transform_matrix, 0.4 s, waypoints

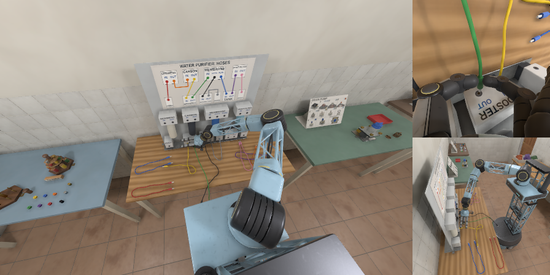R 763 81 869, 25 43 -87, 14 87 47, 6, tips 0 -17 158, 30 124 157, 0 12 161, -30 126 156. Base. Head -16 50. Camera 14 182 1893, 62 -18 -77, -28 -96 0
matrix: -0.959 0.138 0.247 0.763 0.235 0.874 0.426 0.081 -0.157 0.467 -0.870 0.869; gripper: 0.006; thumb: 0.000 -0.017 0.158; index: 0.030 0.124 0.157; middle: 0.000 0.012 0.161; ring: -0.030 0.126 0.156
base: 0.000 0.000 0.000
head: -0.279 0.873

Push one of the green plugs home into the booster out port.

matrix: -0.960 0.106 0.257 0.773 0.213 0.877 0.432 0.078 -0.180 0.469 -0.865 0.864; gripper: 0.000; thumb: 0.000 0.000 0.147; middle: 0.000 -0.017 0.140
